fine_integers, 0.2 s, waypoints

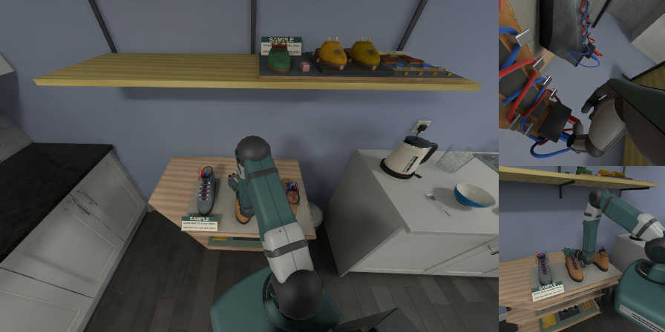R 632 -103 200, 71 -69 -13, 70 70 13, 11, tips 17 28 107, 17 66 108, 6 43 74. Base. Head -25 44. Camera 15 137 900, 65 -31 -69, -43 -90 0
63186,-10268,20036,7462,15584,-4733,1122,1729,2841,10655,1733,6609,10778,593,4317,7397,0,0,0,-4435,7595

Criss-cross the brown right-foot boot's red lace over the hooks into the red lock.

62156,-9195,22326,7363,15626,-4643,1766,1644,2399,10657,1643,7031,10777,581,4355,7374,-1,0,-1,-4420,7598
